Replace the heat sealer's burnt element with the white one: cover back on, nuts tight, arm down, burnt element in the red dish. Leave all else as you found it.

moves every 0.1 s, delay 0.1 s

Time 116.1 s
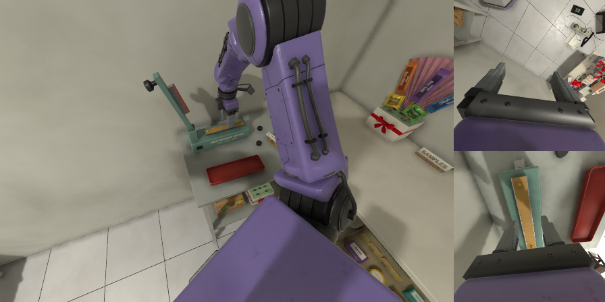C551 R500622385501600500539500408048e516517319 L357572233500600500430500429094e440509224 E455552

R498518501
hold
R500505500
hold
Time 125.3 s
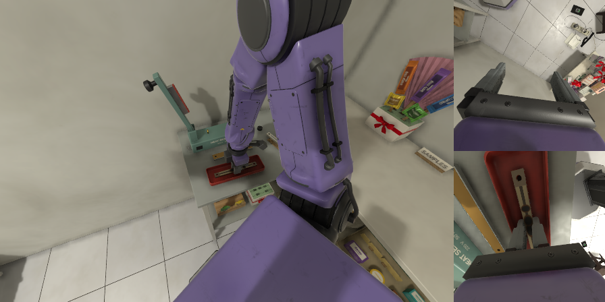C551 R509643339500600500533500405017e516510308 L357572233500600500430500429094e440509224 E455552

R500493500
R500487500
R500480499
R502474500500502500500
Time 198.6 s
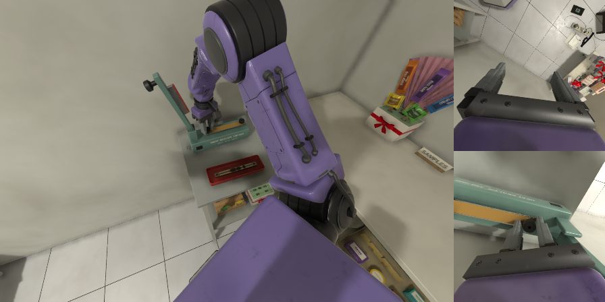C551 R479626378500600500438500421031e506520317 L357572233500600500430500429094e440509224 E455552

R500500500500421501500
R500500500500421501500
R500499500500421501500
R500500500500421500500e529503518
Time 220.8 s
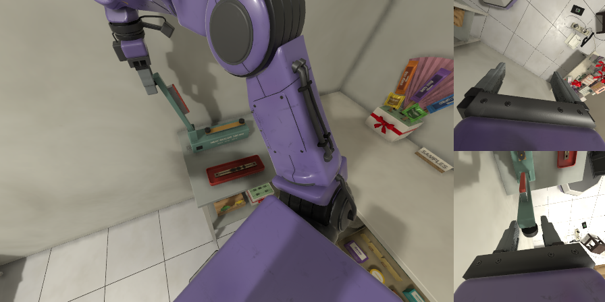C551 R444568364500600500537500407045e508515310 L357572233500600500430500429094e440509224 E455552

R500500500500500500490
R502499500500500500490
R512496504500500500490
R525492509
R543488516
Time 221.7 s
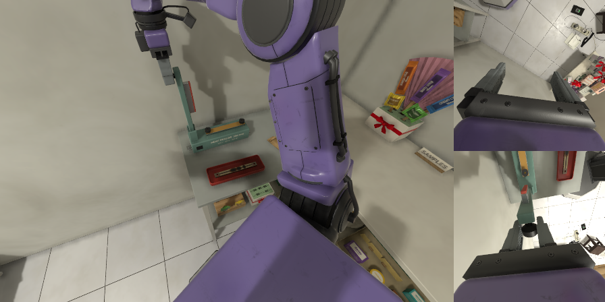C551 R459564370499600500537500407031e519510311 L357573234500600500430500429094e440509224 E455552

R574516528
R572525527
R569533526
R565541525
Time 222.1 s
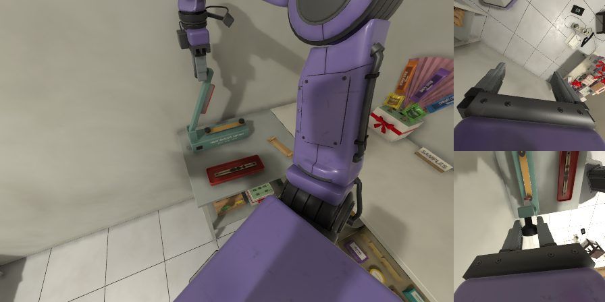C551 R482567379499600501537501407031e533508313 L357572234500600500430500429094e440509224 E455552

R560548523
R555554521
R549560519
R542565516
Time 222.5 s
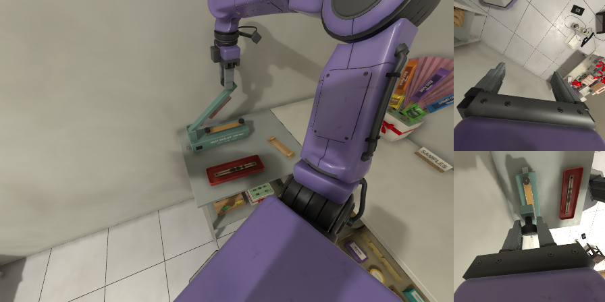C551 R501580387499600501537501407031e544510316 L357572234500600500430500429094e440509224 E455552

R535568513
R526565510
R519558507
R512546504
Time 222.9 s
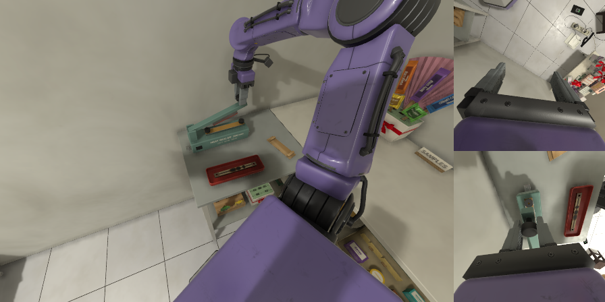C551 R514600392500600501537501407031e550514322 L357572233500600500430500429094e440509224 E455552

R507535503
R504527501
R501522500
R501521500
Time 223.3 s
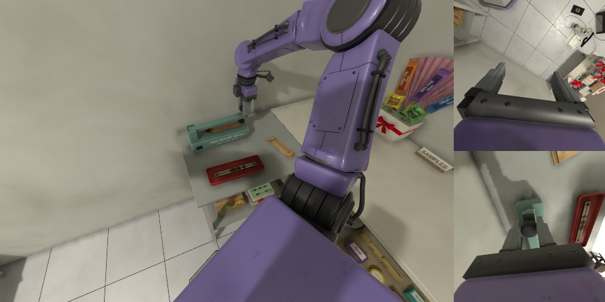C551 R517612393500600500537500407031e550518327 L357572234500600500430500429094e440509224 E455552

R500522500
R500519500
R499516500
R500508500
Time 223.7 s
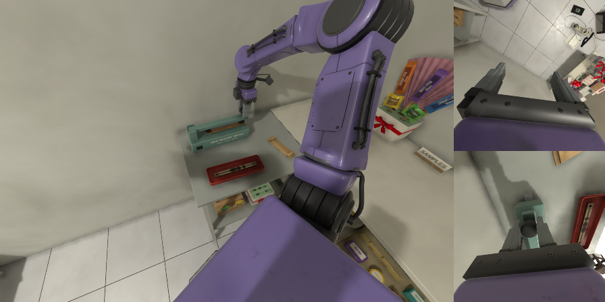C551 R518615394500600502537502407031e550519329 L357573234500600500430500429094e440509225 E455552

R500500500
R500498500
hold
hold
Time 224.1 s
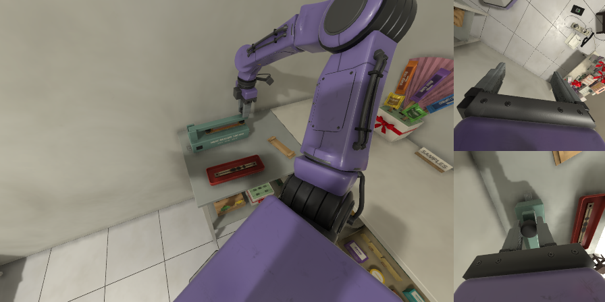C551 R518615393500600501537501407031e550518327 L357572234500600500430500429094e440509224 E455552

hold
hold
R500497500499500500539
R500495500
R500490499
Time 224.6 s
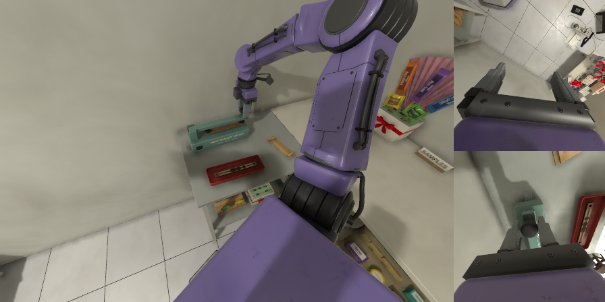C551 R518614393500600501537501407052e550518327 L357572233500600500430500429094e440509224 E455552

R500482499
R501467497
R503453494
R510447482e492474463
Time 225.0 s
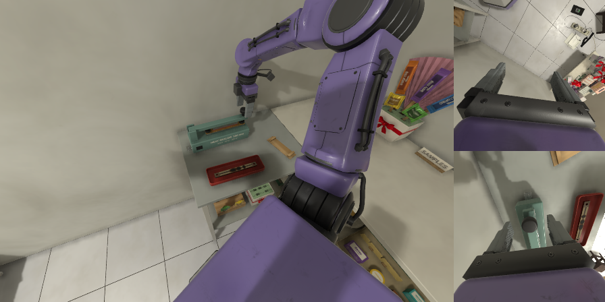C551 R518609393500600500537500407070e551517325 L357572233500600500430500429094e440509224 E455552

R517448471e468465448
R520457467e453466444
R517466470e452475450
R511479480e466486467
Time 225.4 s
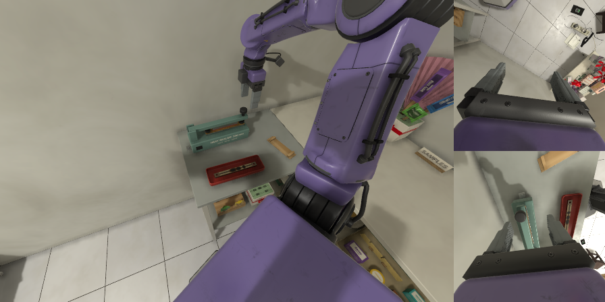C551 R522594386500600500537500407070e545507311 L357572233500600500430500429094e440509224 E455552

R506489490
hold
hold
hold
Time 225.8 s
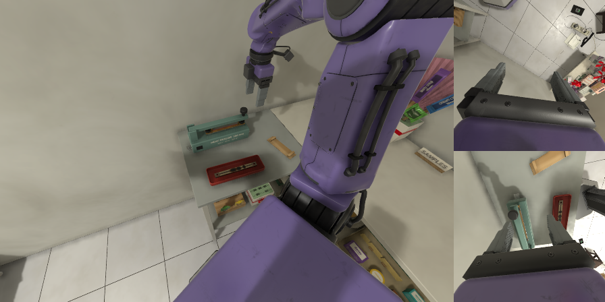C551 R525588381500600500537501407070e537504303 L357572233500600500430500429094e440509224 E455552

hold
hold
hold
hold
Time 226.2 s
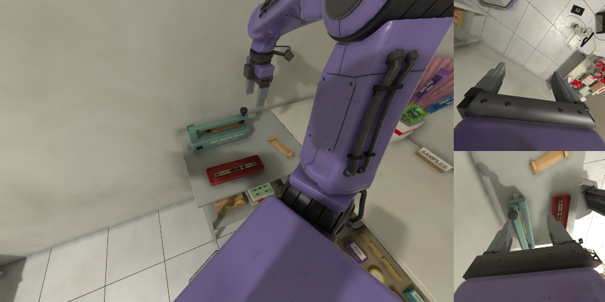C551 R525588381500600500537500407070e537504303 L357573233500600500430500429094e440509224 E455552

hold
hold
hold
hold
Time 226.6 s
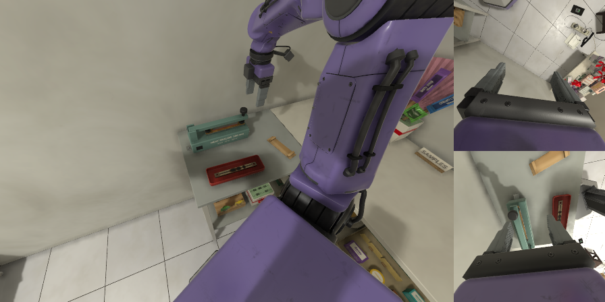C551 R525588381500600500537500407070e537504303 L357572233500600500430500429094e440509224 E455552

hold
hold
hold
hold
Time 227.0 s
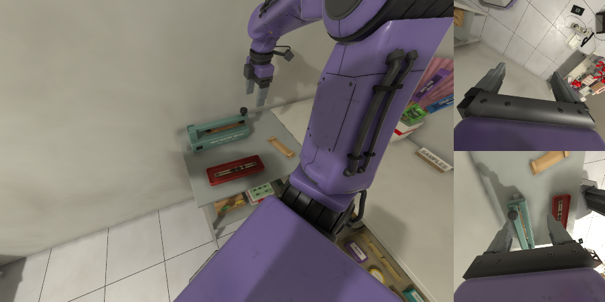C551 R525588381500600500537500407070e537504303 L357573233500600500430500429094e440509224 E455552

done
